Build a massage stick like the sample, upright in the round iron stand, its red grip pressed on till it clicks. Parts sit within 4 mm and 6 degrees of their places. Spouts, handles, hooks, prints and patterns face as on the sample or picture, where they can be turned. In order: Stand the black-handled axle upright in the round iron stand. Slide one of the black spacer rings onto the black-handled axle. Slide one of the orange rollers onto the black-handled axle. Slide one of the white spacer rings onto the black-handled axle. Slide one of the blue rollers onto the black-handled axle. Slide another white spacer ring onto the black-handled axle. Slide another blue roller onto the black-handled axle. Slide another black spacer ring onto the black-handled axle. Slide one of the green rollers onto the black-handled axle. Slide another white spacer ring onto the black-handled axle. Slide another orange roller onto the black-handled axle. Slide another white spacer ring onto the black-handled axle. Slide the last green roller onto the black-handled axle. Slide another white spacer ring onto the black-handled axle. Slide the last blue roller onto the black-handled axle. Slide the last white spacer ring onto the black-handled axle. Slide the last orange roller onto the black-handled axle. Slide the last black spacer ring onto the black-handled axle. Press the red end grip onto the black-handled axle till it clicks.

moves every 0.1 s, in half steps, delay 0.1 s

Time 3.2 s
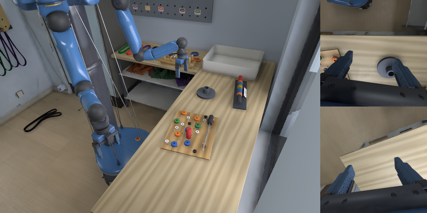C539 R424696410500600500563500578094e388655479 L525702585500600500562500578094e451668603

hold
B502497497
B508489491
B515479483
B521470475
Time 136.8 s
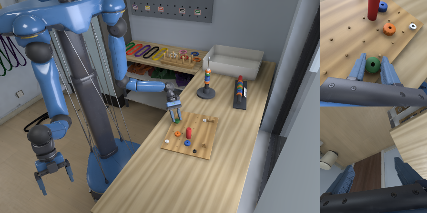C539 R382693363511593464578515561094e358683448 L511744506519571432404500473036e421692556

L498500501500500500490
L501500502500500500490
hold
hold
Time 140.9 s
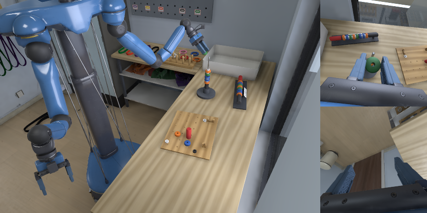C539 R383693363511593464578515561094e358683448 L567664590557571458440500420036e479672583

hold
L516500488
L534502475
L536504474
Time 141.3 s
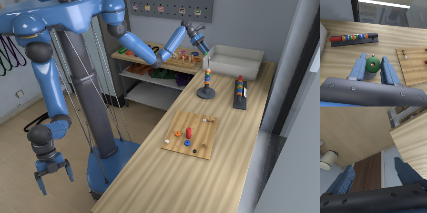C539 R382693363511593464578515561094e358683448 L570665587556571457440499420036e481672582

L527504479
L514506488
L505510496
L498514501
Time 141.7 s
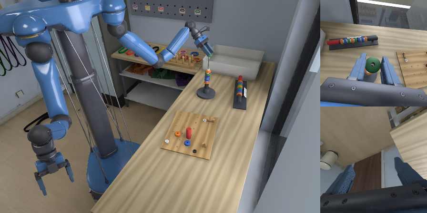C539 R383693363511593464578515561094e358683448 L574666584557571458440500420036e482671581

L498516501
L500528500
L500542500
L500558500
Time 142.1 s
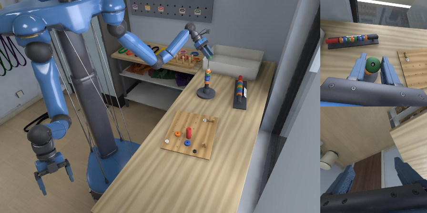C539 R382693363511593464578515561094e358683448 L574672584557571457440500420036e481673580

L500568500
L498568501
L498560501
L500544500
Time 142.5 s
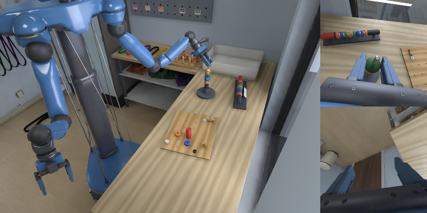C539 R382693363511593464578515561094e358683448 L574686584557571457440500420036e476677577

L500530500500500500513
L500514500
hold
hold
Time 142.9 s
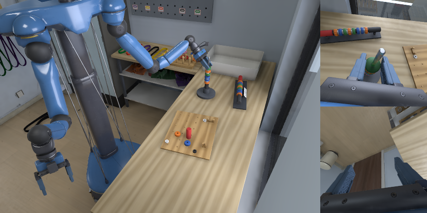C539 R382693363511593464578515561094e358683448 L574692584557570457440500420036e473678576

hold
hold
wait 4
L498498501
hold
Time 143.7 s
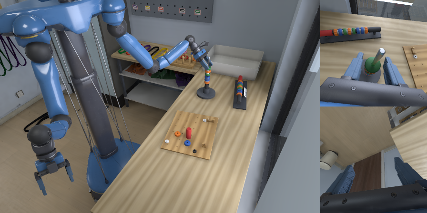C539 R382693363511593464578515561094e358683448 L574691584557570457440500420049e473678576

L500498500
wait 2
L481490514
L460478524
L441466517500502500500
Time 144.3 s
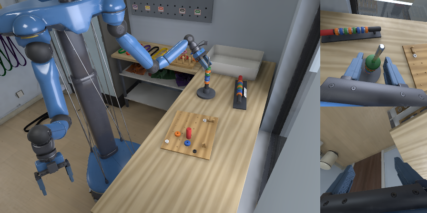C539 R383693363511593464578515561094e358683448 L571690586557571458440500420049e473678577

L426462498500504500483
L426472464500506500500
L431486430500508500500
L436496412501510502500
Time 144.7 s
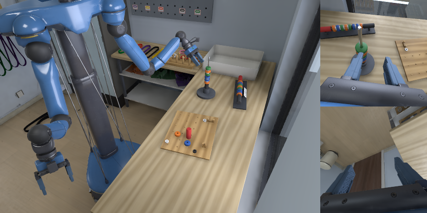C539 R382693363511593464578515561094e358683448 L556683583556570456438500422049e465682575

L442504407500510500500
L445508407498512501500
L447512406498512501500
L448514404498512501500
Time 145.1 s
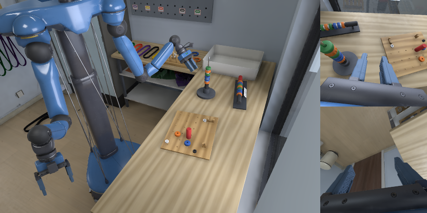C539 R382693363511593464578515561094e358683448 L543684562552571452432501427032e454688566

L448516404500512500500
L452518406500512500500
L452522406498512501500
L452524406497512500500
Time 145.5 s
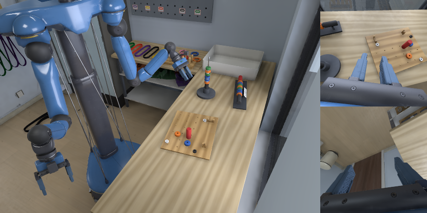C539 R382693363511593464578515561094e358683448 L531689539547571448425500433032e438692556

L454526408499512498500
L455528409500512500500
L455530409498512501500
L456532408498512501500
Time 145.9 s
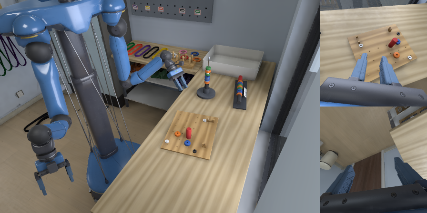C539 R382693363511593464578515561094e358683448 L522694521543571444420500439032e428692555

L456536408500512500500
L458538412500512500500
L459542414499512498500
L459546414497512500500
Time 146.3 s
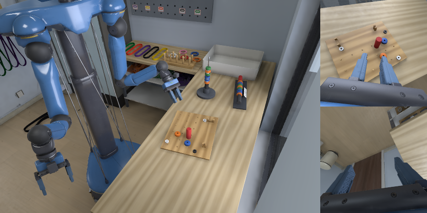C539 R382693363511593464578515561094e358683448 L512702501538571441415501447032e420692558

L460550415498510501500
L463554418500510500500
L463558421500510500500
L464564425498510501500
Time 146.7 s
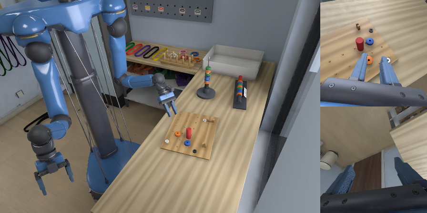C539 R382693363511593464578515561094e358683448 L502716480532571437411501455032e419691562

L466570428498508501500
L470574436500506500500
L474576446500506500500
L483562462
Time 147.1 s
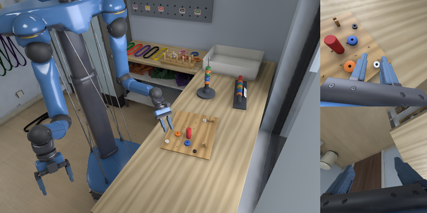C539 R382693363511593464578515561094e358683448 L495730467529571436409500459032e422692562

L490544477
L496524490
hold
L500500500
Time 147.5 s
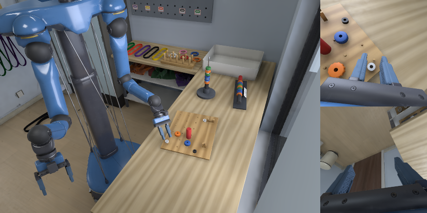C539 R382693363511593464578515561094e358683448 L493738463528571435408500460032e424692561

hold
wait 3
L501500502
hold
hold
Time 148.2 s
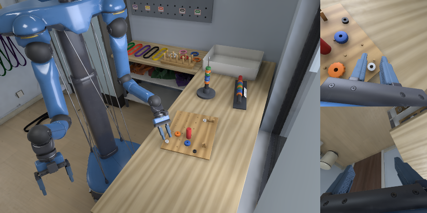C539 R382693363511593464578515561094e358683448 L493738463528571435408500460032e424692561

hold
L500514500
L500528500
L500530500
L500526500
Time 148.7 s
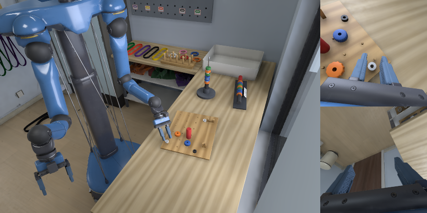C539 R382693363511593464578515561094e358683448 L493742463528571436408500460032e425692561

L498518501
L498510501
hold
L500500500500502500500
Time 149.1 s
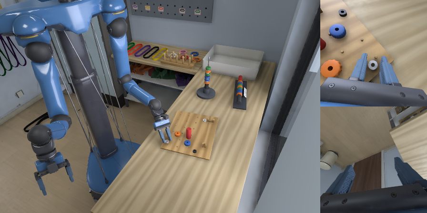C539 R382693363511593464578515561094e358683448 L493745463528571435408500460032e425692561

L500500500500502500469
hold
hold
hold
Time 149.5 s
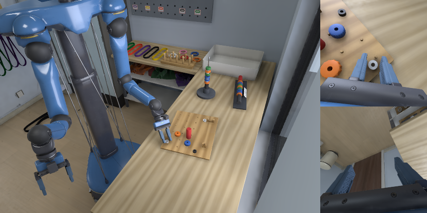C539 R382693363511593464578515561094e358683448 L493746463528571435408500461025e425692560

hold
hold
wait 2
L501472502
L505444509
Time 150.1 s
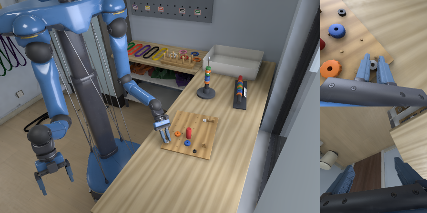C539 R382693363511593464578515561094e358683448 L493746463528571435408500461020e425692560

L516430531500496500500
L526424554500494500500
L537426569499492498500
L540432576500492500500
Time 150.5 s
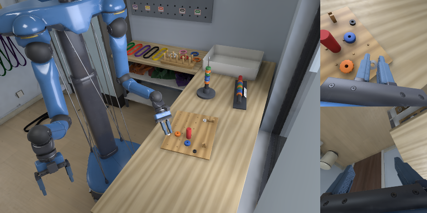C539 R382693363511593464578515561094e358683448 L497731469529571436409500459020e422692563

L544438581500490500500
L544442584500488500500
L545444585500488500500
L547444584500490500500
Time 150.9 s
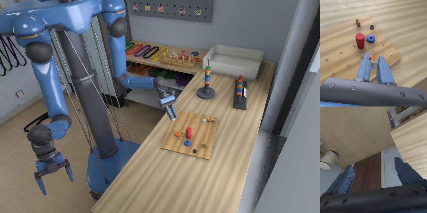C539 R382693363511593464578515561094e358683448 L507716489534571438413500451020e417691561

L548446585502488499500
L548448588502488499500
L551450588500488500500
L551450588500488500500
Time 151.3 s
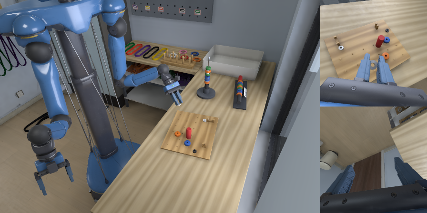C539 R382693363511593464578515561094e358683448 L516705506539570441417500445020e420692557

L551450588500486500500
L551450588500486500500
L551452588503488500500
L552454590503488500500
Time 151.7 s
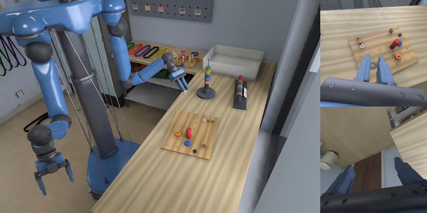C539 R382693363511593464578515561094e358683448 L527694525545570445422500437020e431692555

L552454590500488500500
L552454590500488500500
L552456590500488500500
L552458587500488500500
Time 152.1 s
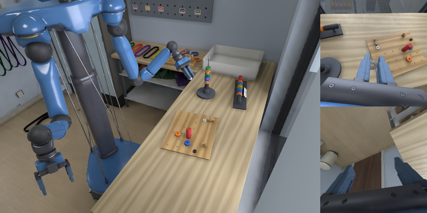C539 R382693363511593464578515561094e358683448 L540683548550571450429500430020e452689561

L552458587500488500500
L554458589502488499500
L555458587502490499500
L557460586500490500500
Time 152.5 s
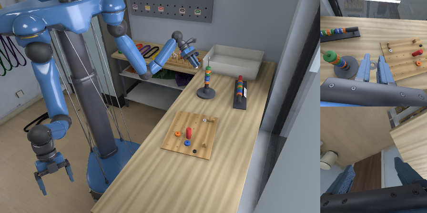C539 R382693363511593464578515561094e358683448 L550675565553571454434500424020e463685569

L558464585500490500500
L559470579502492499500
L550478560
L537488539
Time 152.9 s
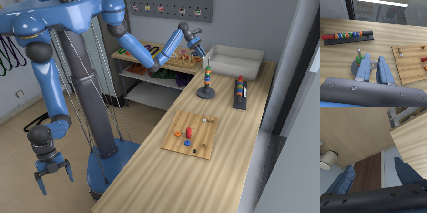C539 R382693363511593464578515561094e358683448 L563667583556571457439500420020e476676579

L519496518500498500500
L505498503
hold
hold
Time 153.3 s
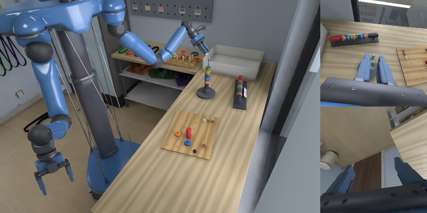C539 R383693363511593464578515561094e358683448 L568665588557571458440500420020e480672582

hold
hold
L513502491
L524502482
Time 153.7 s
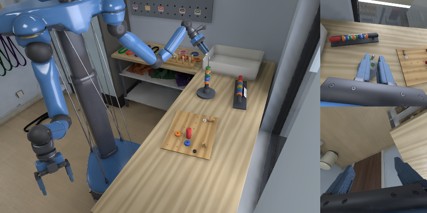C539 R382693363511593464578515561094e358683448 L569665588557571458440500420020e480672582

L525504480
L521506484
L512506492
L504508499
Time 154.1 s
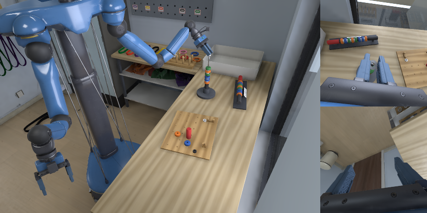C539 R383693363511593464578515561094e358683448 L574667584557571458440500420020e482671580

L498514501
L498518501
L500532500
L500550500
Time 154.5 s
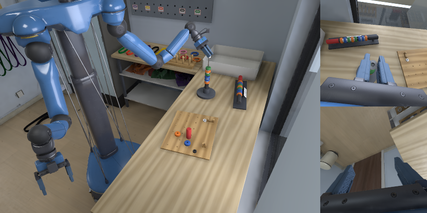C539 R382693363511593464578515561094e358683448 L574672584557571458440500420020e480673579

L499568498
L500572500
L498558501
L498540501500500500514
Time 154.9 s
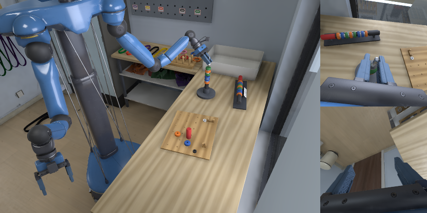C539 R383693363511593464578515561094e358683448 L574686584557571457440500420020e475677577

L500520500
hold
hold
hold
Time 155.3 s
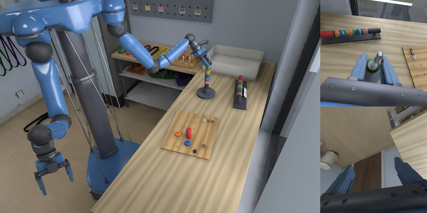C539 R382693363511593464578515561094e358683448 L574689584557571458440500420034e474678577

hold
L479488516
L458476531
L439466546
L430462545503500500513
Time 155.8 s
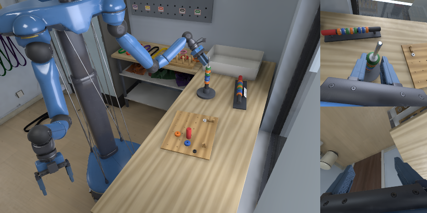C539 R383693363511593464578515561094e358683448 L568685589557571458440500420034e472678578

L449484502508502501500
L475512453516504500500
L488528417523504499500
L488530401527504498500
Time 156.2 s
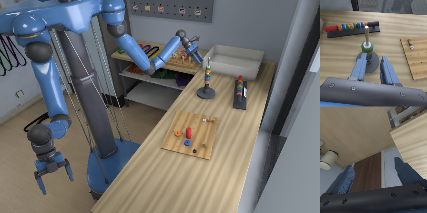C539 R382693363511593464578515561094e358683448 L558685583557575465439510421034e465683573

L481526400527506495500
L471518403527506492500
L461510407529506491500
L452502412531508486500
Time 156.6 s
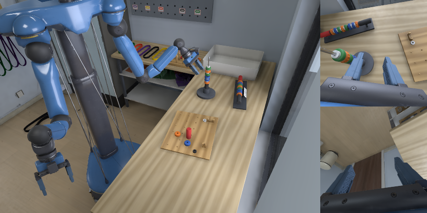C539 R383693363511593464578515561094e358683448 L552689561560577480437530428047e453689560

L444492418530508482500
L445484431527508482500
L466488461516506491500
L488496489
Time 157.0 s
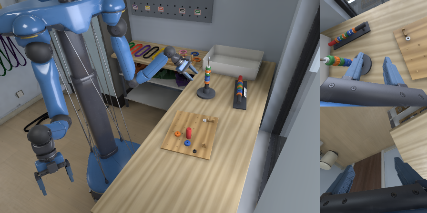C539 R382693363511593464578515561094e358683448 L542687548568573491438549439047e439692555

hold
hold
hold
hold
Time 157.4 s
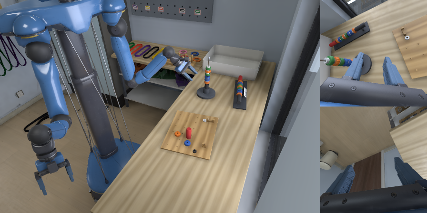C539 R383693363511593464578515561094e358683448 L541687548567573491438550439047e438692555

L497498497
hold
hold
hold
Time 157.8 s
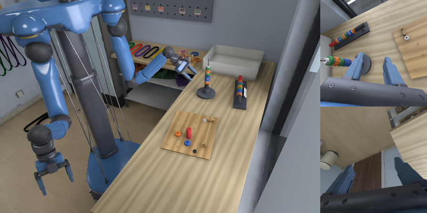C539 R382693363511593464578515561094e358683448 L541687547567573491438550439047e438692555

L488494489506502495500
L474488480515508490500
L478490484537534491500
L493494495560560493500
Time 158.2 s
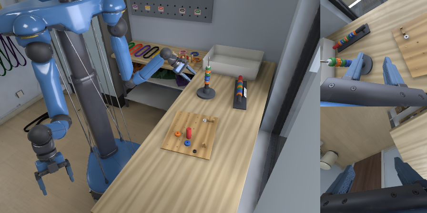C539 R383693363511593464578515561094e358683448 L538685544570571493437558448047e434692554

L500500500571572493500
L503502500574574494500
L501500502574574494500
L500498500574574494500
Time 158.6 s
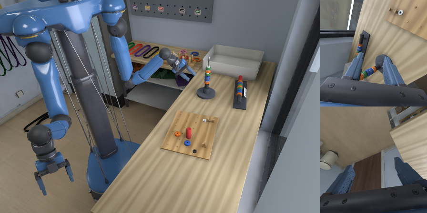C539 R383693363511593464578515561094e358683448 L538685544570571493434568532047e433692554

L497500500574574494500
L500500500574574494500
L501500502574574494500
L501500502574574494500
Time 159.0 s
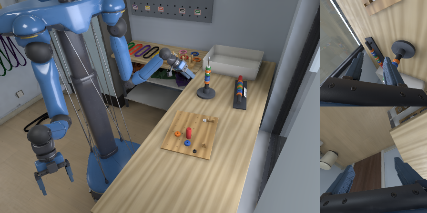C539 R382693363511593464578515561094e358683448 L538685544570571494474534590047e433692554

L500500500574574494500
L500498500574574494500
L498498501574574494500
L498500501574576494500
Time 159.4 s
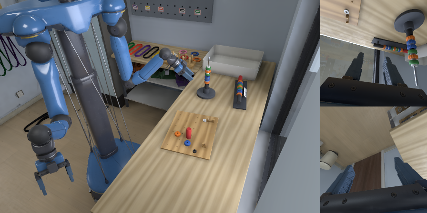C539 R382693363511593464578515561094e358683448 L538685544571571494529479593047e433692554

L500500500574574494500
L500500500574574494500
L500500500574574494500
L502502499570570495500
